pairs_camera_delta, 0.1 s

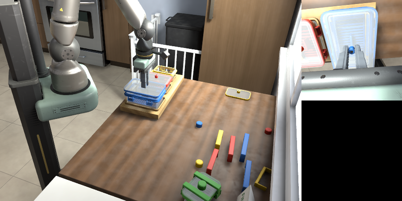R -24 -69 1151, -1 84 54, -38 50 -78, 13. Base. Camera 686, 1 -84 -55

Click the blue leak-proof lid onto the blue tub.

position x=+1 y=+6 z=+4 grip=-13 | base forward=+0 left=+0 turn_left=+0.0
